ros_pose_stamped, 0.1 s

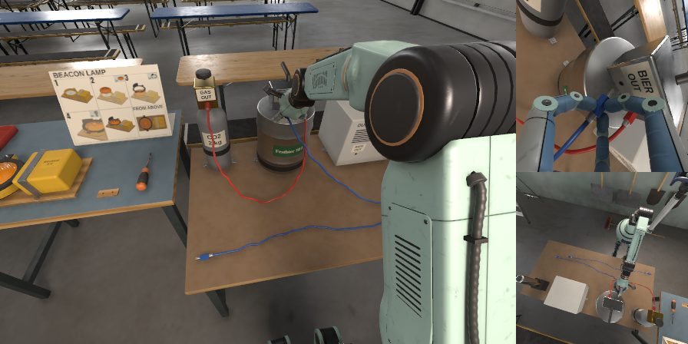R 695 -16 323, 68 0 -74, 37 -86 34, 15, tips 0 -18 132, 12 6 132, -13 9 133. Base. Head -10 48. Camera 52 196 755, 66 -12 -74, -17 -98 0
pose: {position: {x: 0.6954, y: -0.0161, z: 0.3231}, orientation: {x: 0.899, y: 0.242, z: 0.351, w: 0.096}}
gripper: {position: 0.0153}
thumb: {thumb_x: 0.0000, thumb_y: -0.0178, thumb_z: 0.1322}
index: {index_x: 0.0116, index_y: 0.0063, index_z: 0.1320}
middle: {middle_x: -0.0133, middle_y: 0.0089, middle_z: 0.1329}
base: {forward: 0.0000, left: 0.0000, turn_left: 0.000}
head: {pan: -0.175, tilt: 0.837}

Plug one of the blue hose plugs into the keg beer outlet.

pose: {position: {x: 0.6953, y: -0.0161, z: 0.3231}, orientation: {x: 0.900, y: 0.242, z: 0.351, w: 0.096}}
gripper: {position: 0.0003}
thumb: {thumb_x: 0.0000, thumb_y: -0.0107, thumb_z: 0.1281}
index: {index_x: 0.0110, index_y: 0.0061, index_z: 0.1324}
middle: {middle_x: -0.0054, middle_y: -0.0002, middle_z: 0.1248}
